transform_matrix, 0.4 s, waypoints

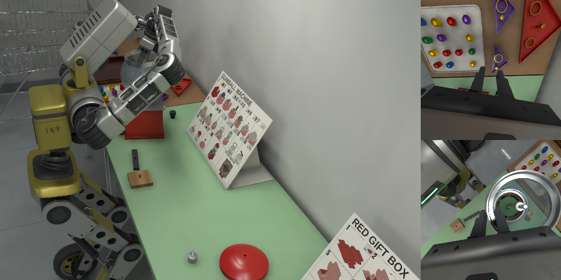R 279 120 332, -38 20 -91, 47 88 0, 20. L 420 446 166, 0 0 -100, 97 -26 0, 26. Base. Camera -103 -1436 1024, 34 77 -54, 93 -38 5
right matrix: -0.799 0.470 -0.376 0.279 0.427 0.882 0.198 0.120 0.424 -0.002 -0.905 0.332; gripper: 0.020
left matrix: 0.256 0.967 -0.001 0.420 0.967 -0.256 0.003 0.446 0.002 -0.002 -1.000 0.166; gripper: 0.026
base: 0.000 0.000 0.000

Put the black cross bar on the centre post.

right matrix: -0.799 0.469 -0.375 0.279 0.426 0.883 0.196 0.120 0.423 -0.003 -0.906 0.340
left matrix: 0.256 0.967 0.001 0.420 0.967 -0.256 -0.003 0.446 -0.002 0.002 -1.000 0.166
